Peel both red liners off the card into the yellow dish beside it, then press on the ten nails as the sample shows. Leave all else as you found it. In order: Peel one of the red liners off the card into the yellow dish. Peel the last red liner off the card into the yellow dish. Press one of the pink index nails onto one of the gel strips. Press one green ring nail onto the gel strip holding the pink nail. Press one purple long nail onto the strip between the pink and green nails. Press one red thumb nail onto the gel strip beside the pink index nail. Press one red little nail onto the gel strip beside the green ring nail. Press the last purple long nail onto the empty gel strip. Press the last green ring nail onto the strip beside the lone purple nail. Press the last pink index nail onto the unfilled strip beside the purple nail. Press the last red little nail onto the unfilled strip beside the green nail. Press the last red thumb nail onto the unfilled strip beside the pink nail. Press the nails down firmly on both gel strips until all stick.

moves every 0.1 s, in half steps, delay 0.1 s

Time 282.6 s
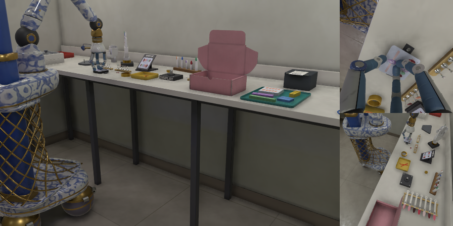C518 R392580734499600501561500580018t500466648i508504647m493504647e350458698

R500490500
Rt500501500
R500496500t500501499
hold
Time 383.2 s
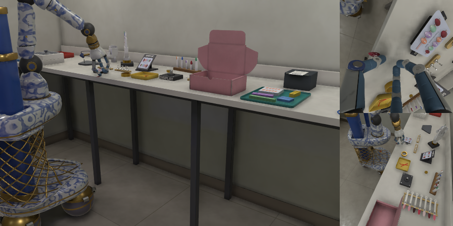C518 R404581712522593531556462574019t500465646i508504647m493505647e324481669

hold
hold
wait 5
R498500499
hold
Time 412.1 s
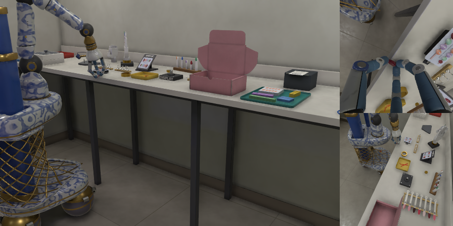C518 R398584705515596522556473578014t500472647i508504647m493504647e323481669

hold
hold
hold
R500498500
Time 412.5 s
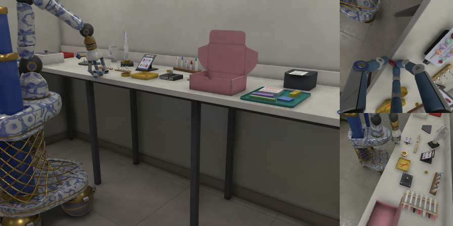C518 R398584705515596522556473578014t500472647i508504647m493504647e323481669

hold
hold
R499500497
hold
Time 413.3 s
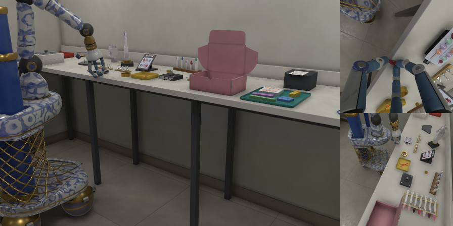C518 R398584705515596522556473578014t500472647i508504647m493504647e323481669

hold
hold
R502502501
hold
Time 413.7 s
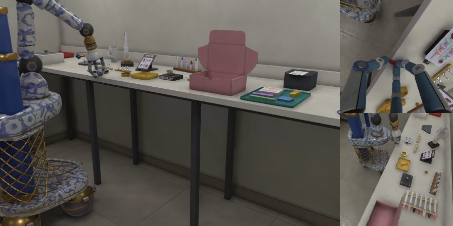C518 R398584705515596522556473578014t500472647i508504647m493504647e323481669

hold
R500500500501500498500
hold
hold
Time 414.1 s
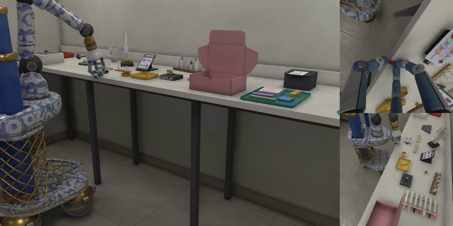C518 R398584705516596522556473578014t500472647i508504647m493504647e323481669

hold
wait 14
R500498500
hold
hold
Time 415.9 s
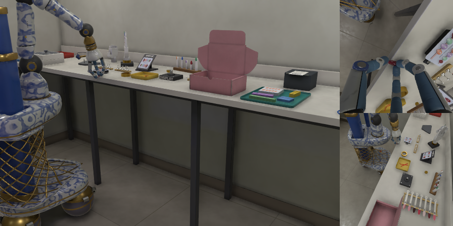C518 R398584705516596522556473578014t500472647i508504647m493504647e323481668

R502498501
hold
hold
hold
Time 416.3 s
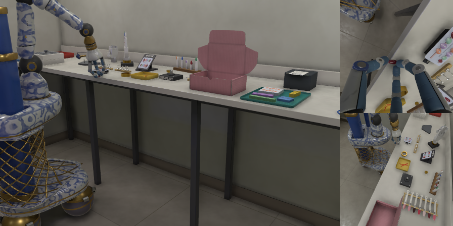C518 R399584705516596522556473578014t500472647i508504647m493504647e323481668

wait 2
R498496499
R498492499
R498488499503500499500
R502486501504500497500
R505486507504500497500
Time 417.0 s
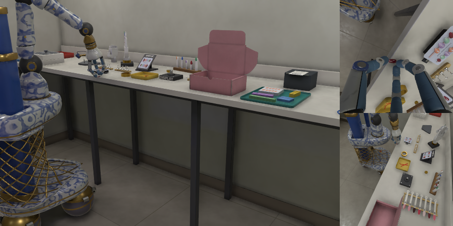C518 R398582705516596524556471578014t500472647i508504647m493504647e321481668

R509488514504500497500
R511494517505500498500
R511496517506500497500
R509500514
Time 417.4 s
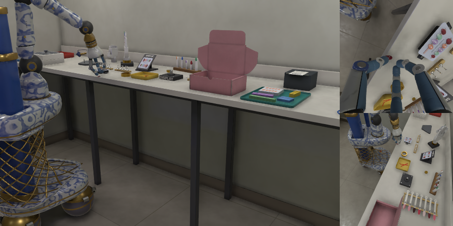C518 R400580708518595527555468577014t500472647i508504647m493504647e322481668

R504502509
R504504505
R502504501
R500504500
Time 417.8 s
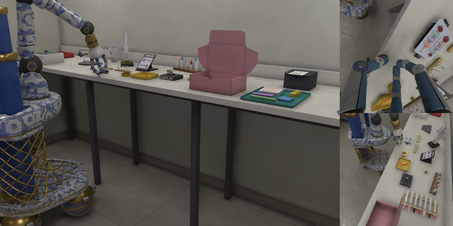C518 R402580709519594528555467577014t500472647i508504647m493504647e323481669

R500504500
R500504500
hold
R500502500500504500500t500499500
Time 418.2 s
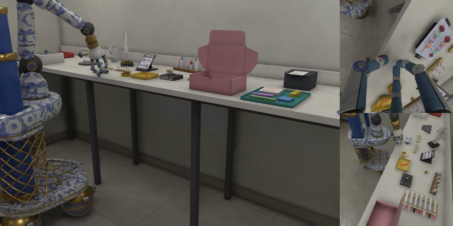C518 R402581709519594528555467577014t500472647i508504647m493504647e323481669

R501502498500508500500
R501502498500512500500t500498500
R501500498500514500500t500498500
R502500496500516500500
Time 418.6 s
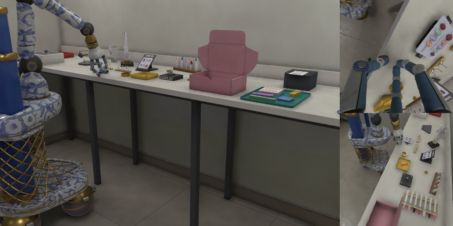C518 R402581709520594526560467573013t500473646i508504647m493504647e323481669

R502500496500518500500
R502500496500516500500
R501500498500514500500
R501500498500510500500t500500501
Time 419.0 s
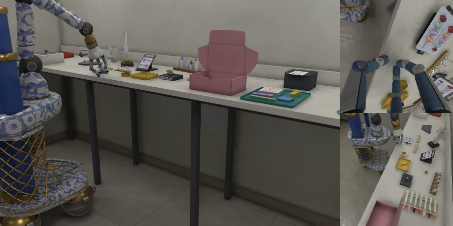C518 R402581708523594524568467565014t500472646i508504647m493504647e322481668

R501500498500506500500
R501500498500504500500t500501501
hold
Rt500499500
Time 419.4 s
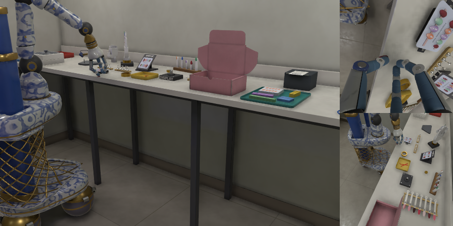C518 R402581708524594522571467562013t500473647i508504647m493504647e321481668

Rt500498500
hold
Rt500498500
hold
hold
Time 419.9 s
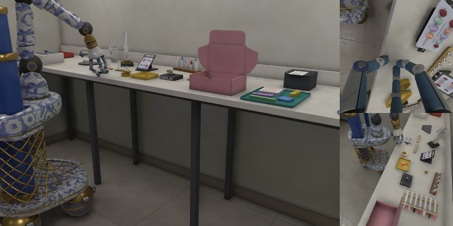C518 R402581708524594522571467562014t500472646i508504647m493504647e321481668

Rt500499500
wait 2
Rt500501500
R498500499
hold
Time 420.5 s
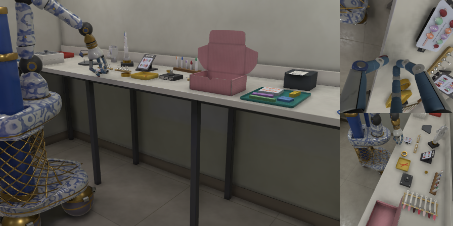C518 R402581708524594522571467562014t500473646i508504647m493504647e321481668

R498500499
R499500497t500499500
hold
hold
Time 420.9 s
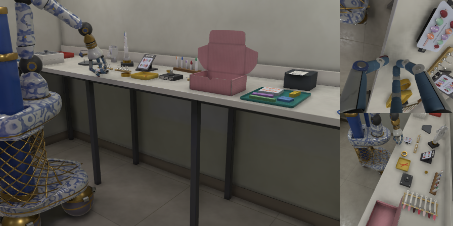C518 R402581707524594523571467562014t500472646i508504647m493504647e321481668

R500498500t500499501
hold
R500496500
R499494502500496500500
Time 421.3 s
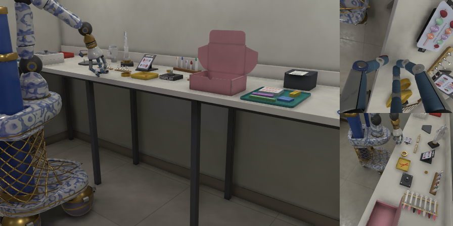C518 R402581707524594522571467562014t500472647i508504647m493504647e321481668

R499494497500492500500
R500498491500486500500
R500500487500482500500
R501502485497478501500
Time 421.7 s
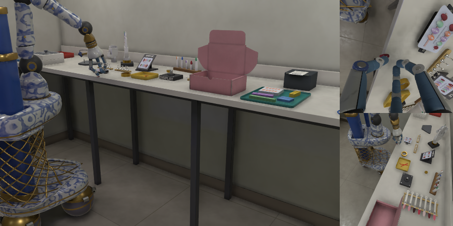C518 R402580705521594525564467570014t500471647i508504647m493504647e321481667

R501502485497478501500
R501504485499482502500
R499504488499488502500
R500502496
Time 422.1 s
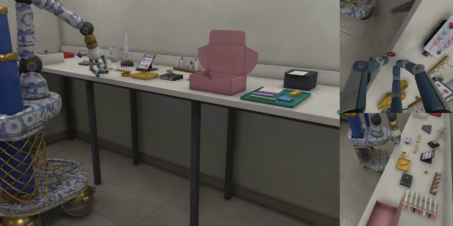C518 R402581703518595526556468577014t500471647i508504647m493504647e322481668

hold
hold
Rt500498500
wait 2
Rt500498500
hold
Rt500498500
Rt500498500
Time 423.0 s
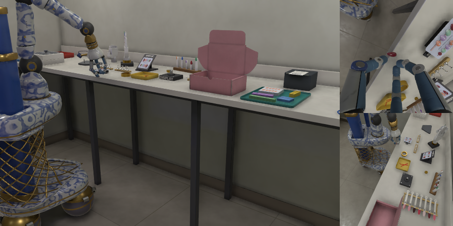C518 R402581703518595526556469577017t500467647i508504647m493504647e323481668

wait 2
R500504500
R502506501
R502508501
R501508503
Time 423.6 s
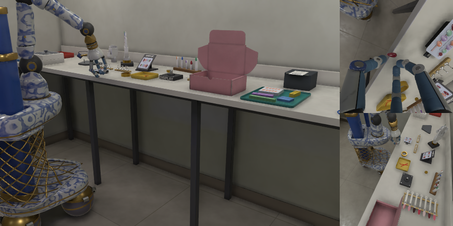C518 R402582703517595526556469577018t500467647i508504647m493504647e323481668

R500508504
R500506504
R498502504
R496500503
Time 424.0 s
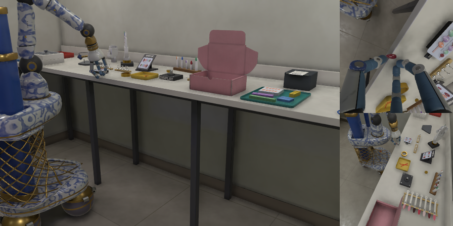C518 R402584704518595526556469577018t500467647i508504647m493504647e324481669

hold
R496500503
hold
R496500503
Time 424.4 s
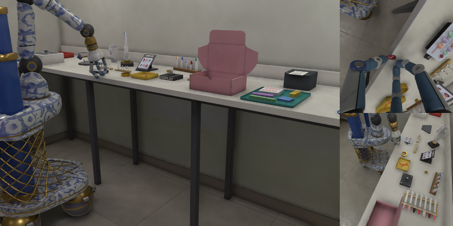C518 R401584704518595526556469577018t500467647i508504647m493504647e324481668

hold
hold
hold
hold
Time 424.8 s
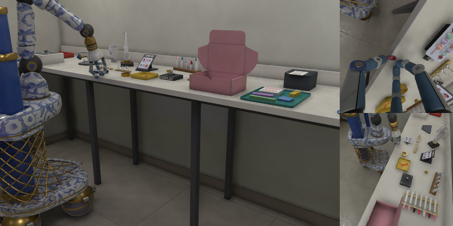C518 R401584704518595526556469577018t500467647i508504647m493504647e323481668

R501498498
R502496496
R500494496
R499490497
R496488500497500501500
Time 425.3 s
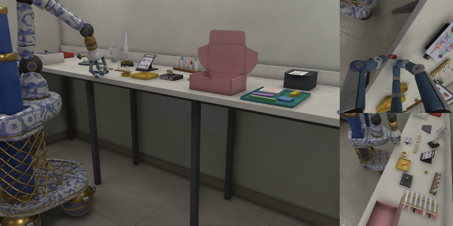C518 R401582704518595526556469577018t500467647i508504647m493504647e323481668

R492490503496500503500
R490494506496500503500
R492498507496500503500
R495500504
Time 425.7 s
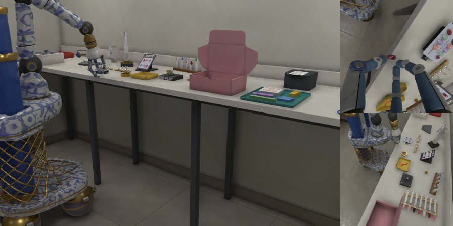C518 R399581704516596523556472578018t500467647i508504647m493504647e321481668

hold
hold
hold
Rt500501500
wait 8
R498498504500492500500
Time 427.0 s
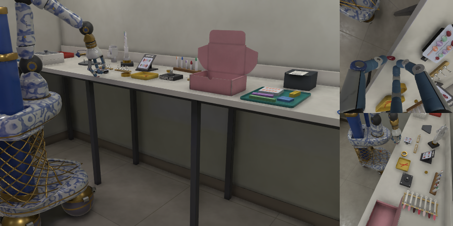C518 R399581705516596523556472578017t500468647i508504647m493504647e322481668

R497498505503486499500
R497500505504490497500
R498502504504496497500
hold
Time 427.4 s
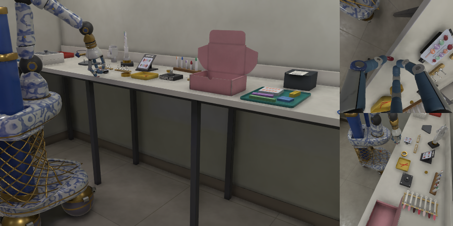C518 R398581706515595526550470581017t500468647i508504647m493504647e321481667

hold
hold
hold
hold
Rt500502500
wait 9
R502502501
R502504501
